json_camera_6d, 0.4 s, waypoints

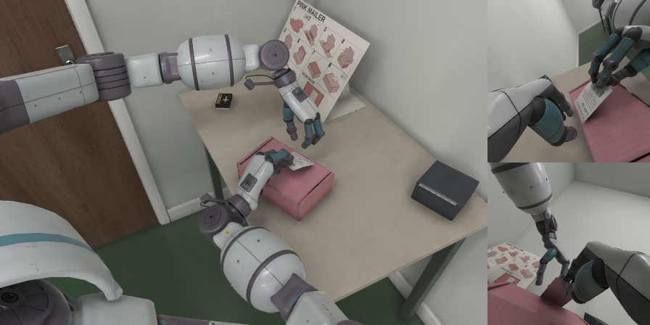R 105 -1 998, 68 -23 70, 25 -82 -52, 0, tips 22 49 152, 29 64 154, 6 66 154. L 168 -71 1081, 10 70 70, -72 -44 54, 24, tips 21 -36 154, 30 -80 155, 6 -80 154. Base. Camera 864, -7 -69 -72
{"right": {"position": [0.105, -0.001, 0.998], "rotation": [-0.692, -0.524, 0.497, 0.249, -0.819, -0.518], "gripper": 0.000, "thumb": [0.022, 0.049, 0.152], "index": [0.029, 0.064, 0.154], "middle": [0.006, 0.066, 0.154]}, "left": {"position": [0.168, -0.071, 1.081], "rotation": [-0.692, 0.556, -0.460, -0.715, -0.443, 0.540], "gripper": 0.024, "thumb": [0.021, -0.036, 0.154], "index": [0.030, -0.080, 0.155], "middle": [0.006, -0.080, 0.154]}, "base": [0.000, 0.000, 0.000]}

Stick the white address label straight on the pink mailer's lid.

{"right": {"position": [0.096, 0.028, 1.013], "rotation": [-0.689, -0.521, 0.504, 0.312, -0.841, -0.442], "gripper": 0.000, "thumb": [0.022, 0.057, 0.149], "index": [0.029, 0.058, 0.151], "middle": [0.007, 0.062, 0.152]}, "left": {"position": [0.188, -0.041, 1.064], "rotation": [-0.696, 0.557, -0.453, -0.714, -0.469, 0.520], "gripper": 0.025, "thumb": [0.021, -0.035, 0.154], "index": [0.030, -0.080, 0.155], "middle": [0.006, -0.081, 0.154]}, "base": [-0.001, 0.000, 0.000]}
